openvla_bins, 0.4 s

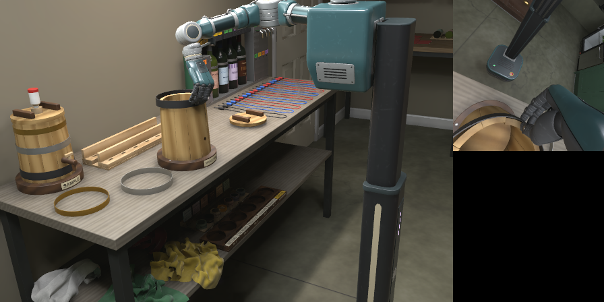R -95 -173 1613, -27 80 53, 68 55 -48, 0, tips 14 37 124, 21 51 125, 4 51 125, -12 47 122, -28 49 110. Base. Camera 676, -4 -93 -37

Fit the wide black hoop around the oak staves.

126 127 131 128 128 128 0 128 120 131 129 135 131 127 132 129 128 128 128 128 128 128 128 128 128
